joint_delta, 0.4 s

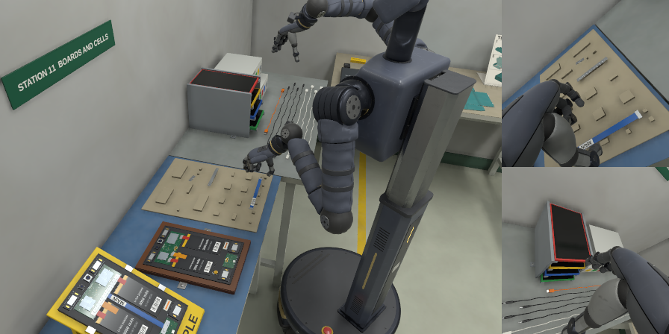R joints 109 27 -85 110 -106 93 -98, 504 -38 428, 0 0 -100, 100 0 0, 96, tips 15 -12 123, 21 106 124, 4 106 125, -13 107 122, -28 104 102. L joints -22 9 -12 141 -24 -92 44, 333 239 98, 0 0 -100, -82 -57 0, 42, tips 15 -7 119, 15 -86 119, 6 -43 74, -10 -40 66, -22 -39 60. Torso joints 738. Base. Camera -428 1020 957, 57 -55 -61, -67 -74 5

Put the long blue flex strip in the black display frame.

R500501500501500500500500 L469543499471533569566477t502484488i502517488m500500500r500501500l500500500 B500500500
